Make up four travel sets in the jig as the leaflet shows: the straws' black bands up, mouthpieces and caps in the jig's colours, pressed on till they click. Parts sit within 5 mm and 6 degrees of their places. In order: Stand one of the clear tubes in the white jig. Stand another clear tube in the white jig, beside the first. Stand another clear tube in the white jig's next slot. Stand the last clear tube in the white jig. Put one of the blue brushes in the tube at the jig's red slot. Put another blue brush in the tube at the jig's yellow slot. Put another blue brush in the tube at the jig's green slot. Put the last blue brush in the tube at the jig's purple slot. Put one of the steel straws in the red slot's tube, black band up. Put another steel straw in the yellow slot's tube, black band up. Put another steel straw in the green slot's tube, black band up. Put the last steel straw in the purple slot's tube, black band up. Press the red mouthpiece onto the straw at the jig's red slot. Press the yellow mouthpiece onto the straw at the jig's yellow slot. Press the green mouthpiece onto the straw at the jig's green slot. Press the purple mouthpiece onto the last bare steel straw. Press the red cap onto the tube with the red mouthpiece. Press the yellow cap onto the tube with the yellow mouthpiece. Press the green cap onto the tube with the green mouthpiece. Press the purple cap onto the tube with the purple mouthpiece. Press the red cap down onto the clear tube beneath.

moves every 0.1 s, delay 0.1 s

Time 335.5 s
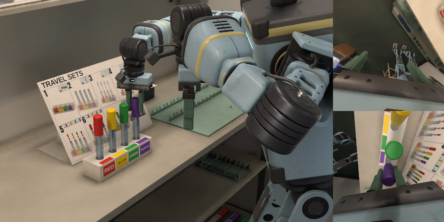C523 R480662620500600500403500525029e525601682 L519613494500600500506500600110e555584431

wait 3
R500500501500500500506
hold
R501500500500500500510
hold
R500500500500500500503
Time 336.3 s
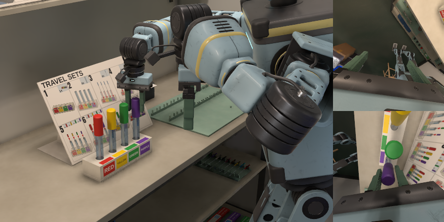C523 R480662620500600499403500525039e525601683 L519613494500600500506500600110e555584431

hold
hold
hold
R495500493500500500514
R488500485
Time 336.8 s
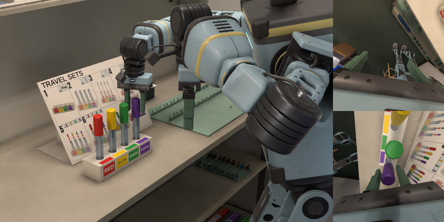C523 R480662620500600499403500525049e524601681 L520613494500600500506500600110e555584431

R482500476
R478500470
R476500467
R476500467
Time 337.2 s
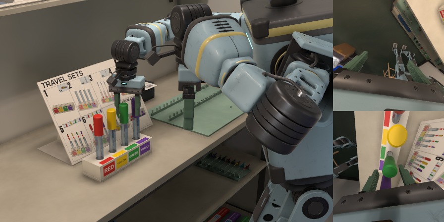C523 R471662609500600499403500525056e516602668 L519613494500600500506500600110e555584431

R476501468
R476501468e487498459
R476500468
R476499469
